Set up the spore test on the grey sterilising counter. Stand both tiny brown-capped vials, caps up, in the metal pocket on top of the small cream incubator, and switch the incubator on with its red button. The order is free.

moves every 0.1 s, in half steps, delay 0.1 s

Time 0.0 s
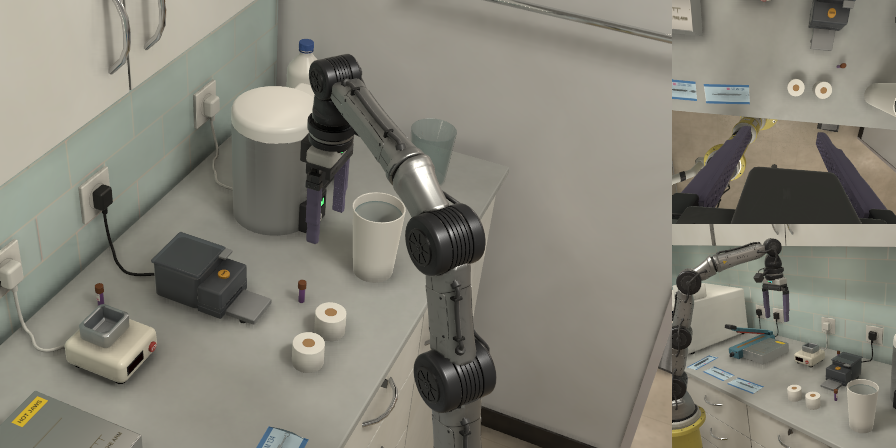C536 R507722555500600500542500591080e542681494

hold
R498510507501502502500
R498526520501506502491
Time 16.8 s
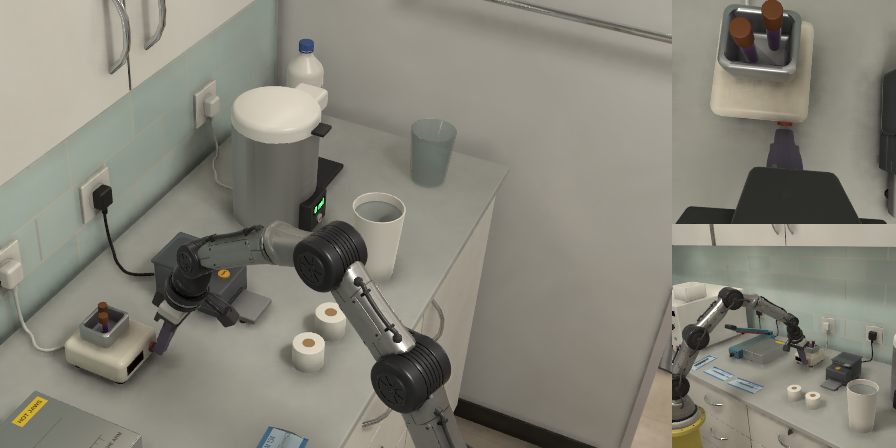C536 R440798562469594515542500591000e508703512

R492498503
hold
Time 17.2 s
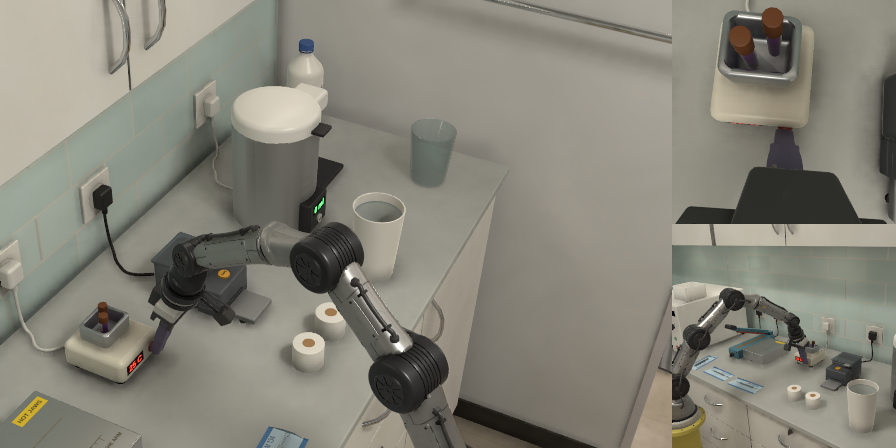C536 R439797563469594514542500591000e507704512

R532486487500500500532
R539460483
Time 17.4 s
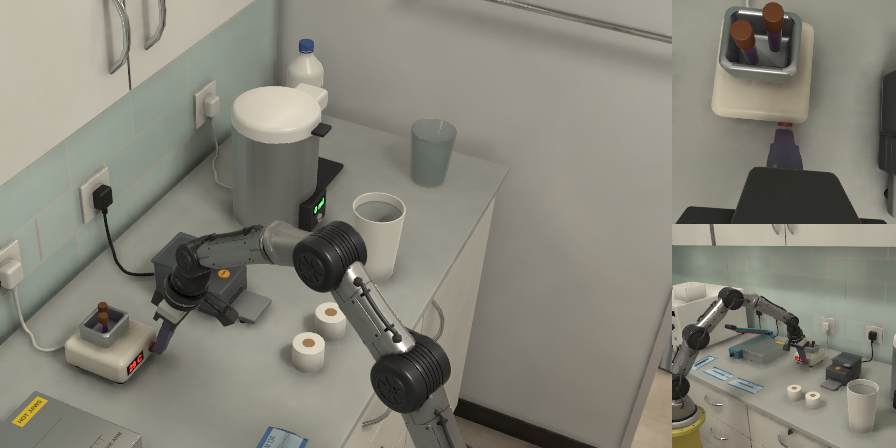C536 R441797562469594515542500591000e508703511

R539434483500500500540
R533424485500500500540
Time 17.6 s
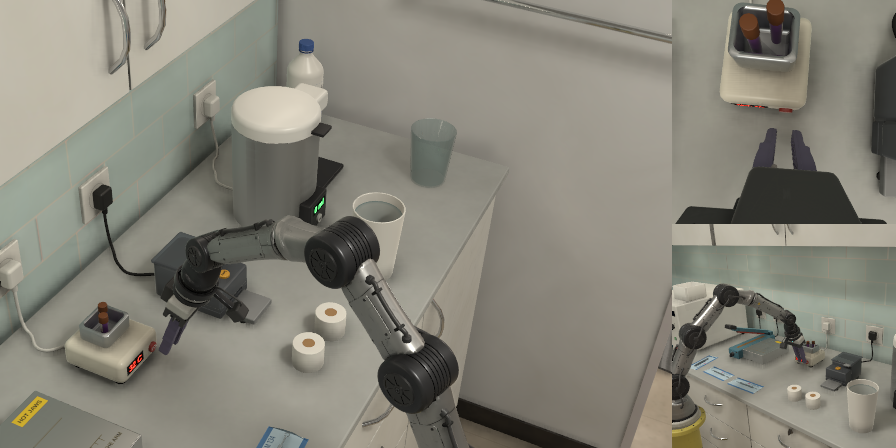C536 R445791560469594515542500591025e511699509

R525430487500500500538
R518448492
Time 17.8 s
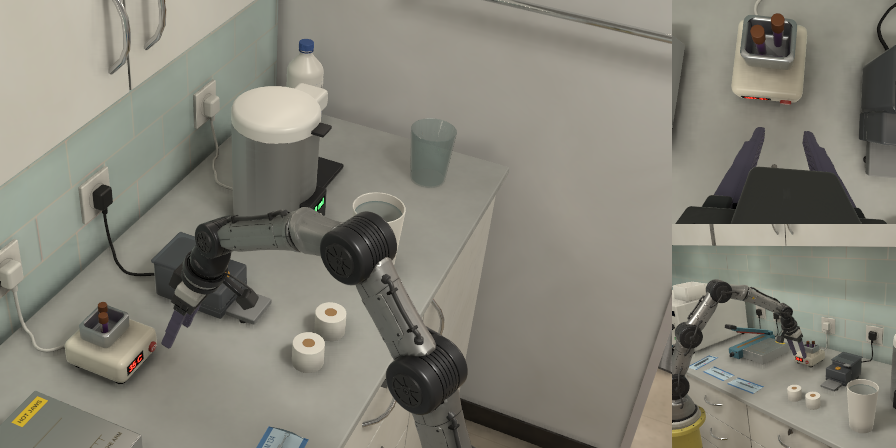C536 R448784559469594515542500591046e516694505

R513468496
R508484497
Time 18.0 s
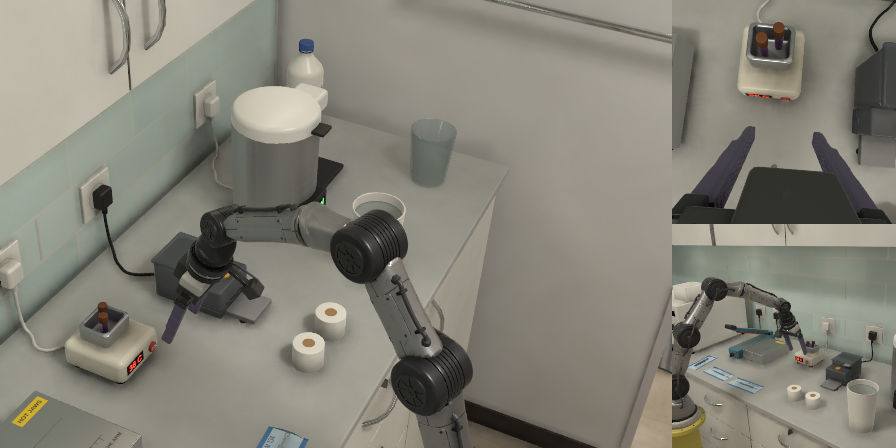C536 R450777557469594515542500591070e519691503

hold
hold
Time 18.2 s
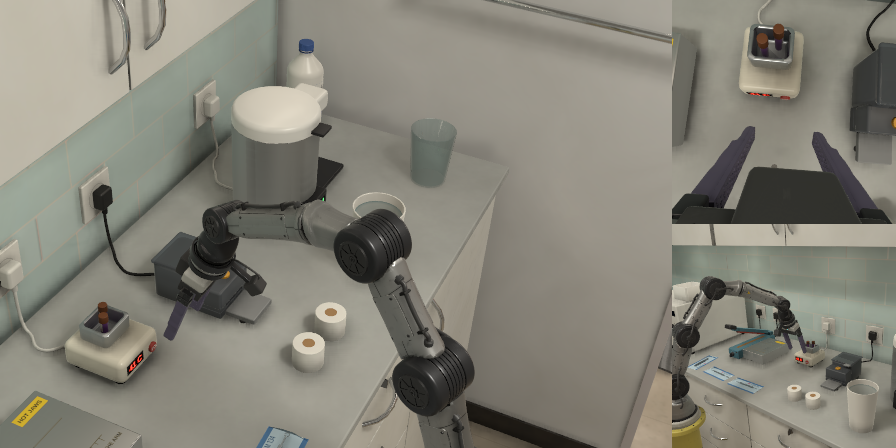C536 R451776557469594515542500591070e521690502

hold
hold
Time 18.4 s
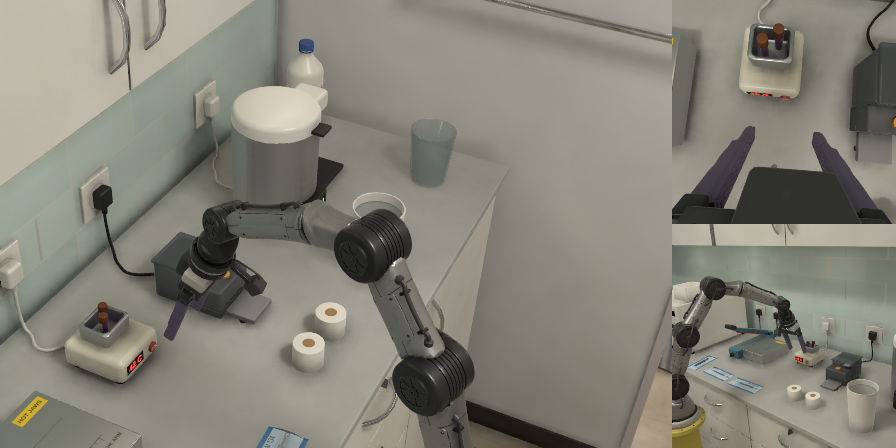C536 R451776557469594515542500591070e521690502

hold
hold
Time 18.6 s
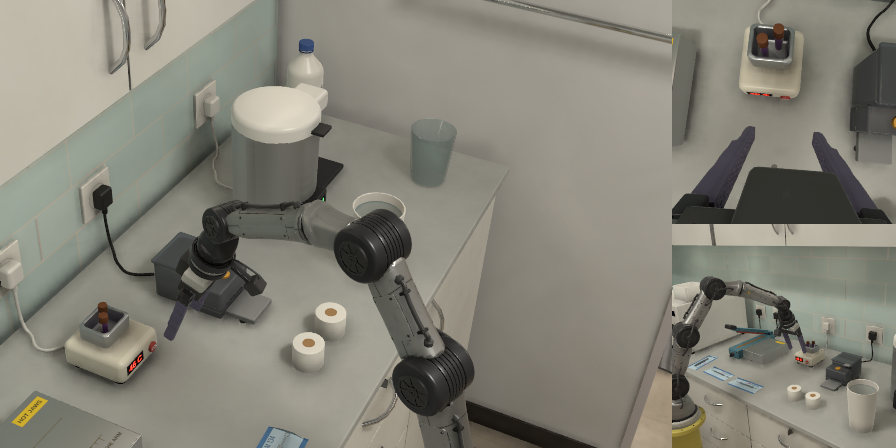C536 R451776557469594515542500591070e521690502

hold
hold
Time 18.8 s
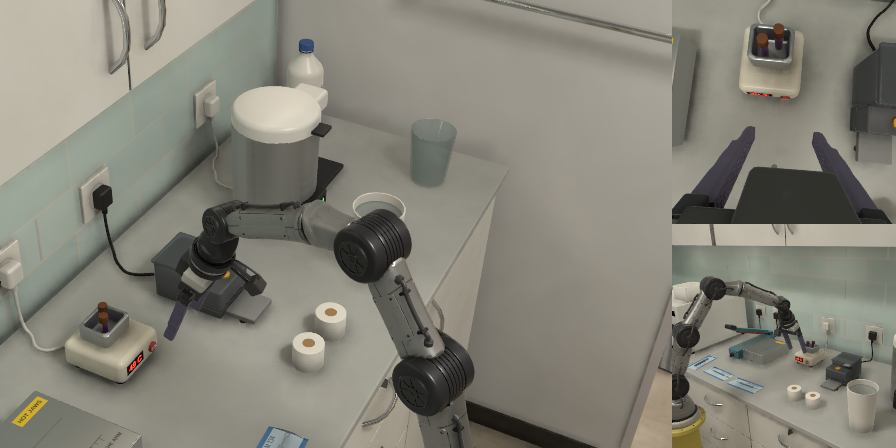C536 R451776557469594515542500591070e521690502

hold
hold
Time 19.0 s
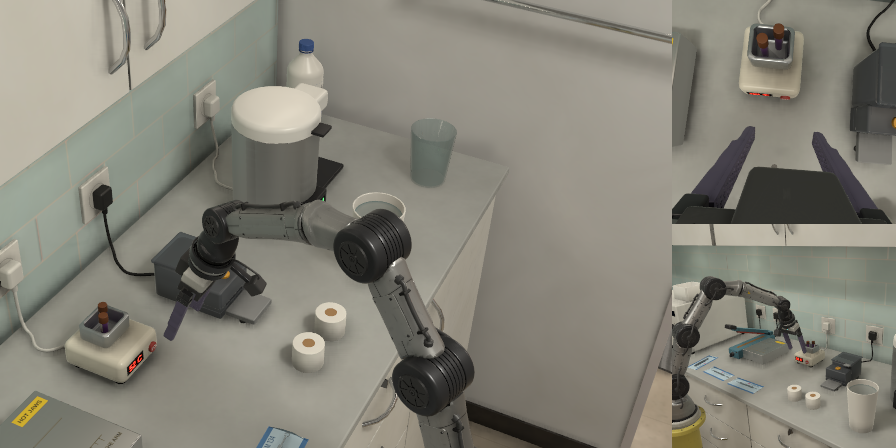C536 R451776557469594515542500591070e521690502

hold
hold
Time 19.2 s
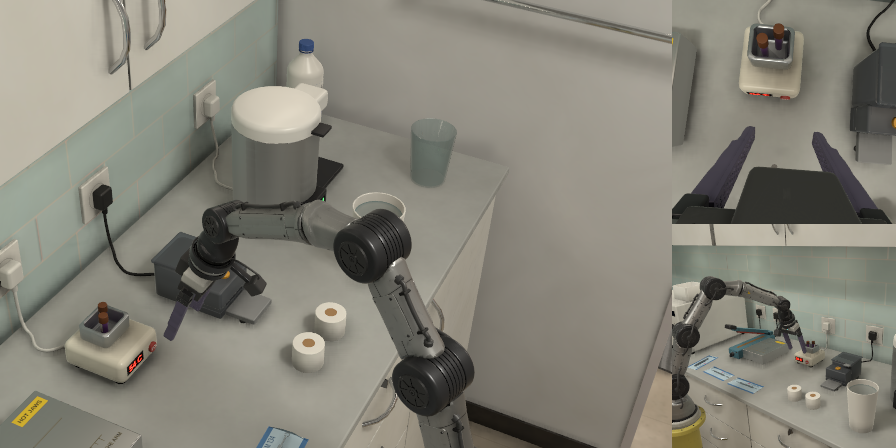C536 R451776557469594515542500591070e520690502

hold
hold
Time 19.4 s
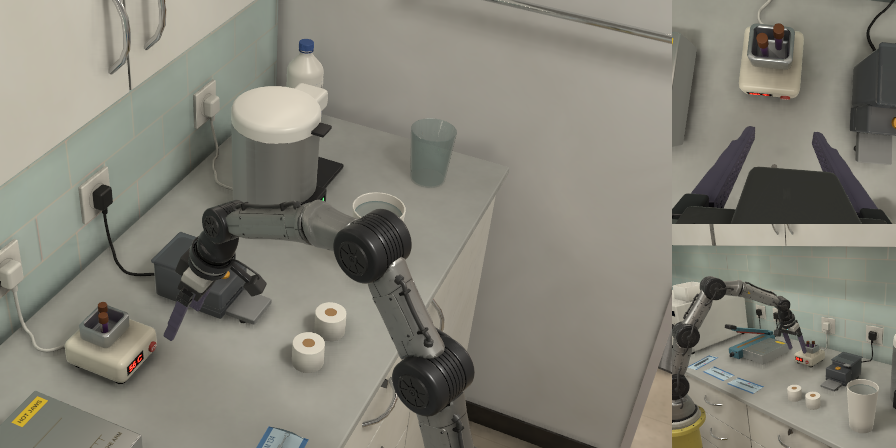C536 R451776557469594515542500591070e520690502

hold
hold
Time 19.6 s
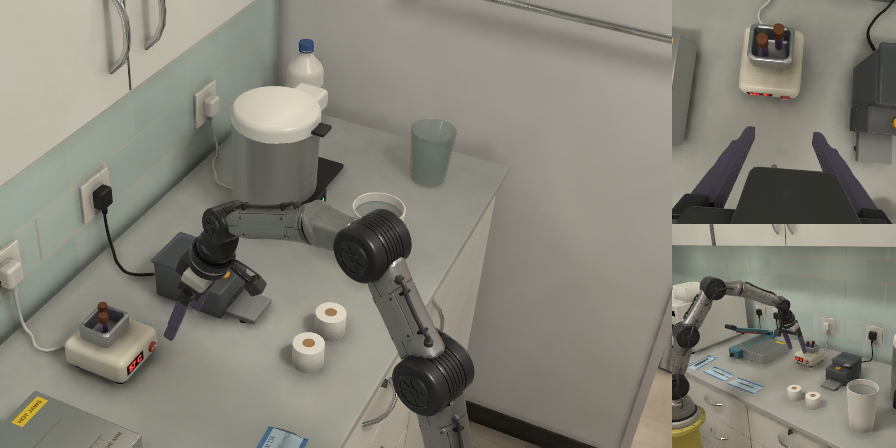C536 R451776557469594515542500591070e520690502

done
